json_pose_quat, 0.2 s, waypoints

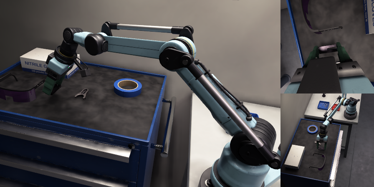R 579 277 1016, 31 31 -90, 71 -70 0, 61. Camera -167 427 1432, 70 -50 -51, -54 -84 8
{"arm": {"position": [0.579, 0.277, 1.016], "rotation": [0.087, -0.899, -0.375, -0.208], "gripper": 0.061}}

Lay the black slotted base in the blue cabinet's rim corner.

{"arm": {"position": [0.549, 0.258, 1.017], "rotation": [0.087, -0.899, -0.375, -0.207], "gripper": 0.044}}
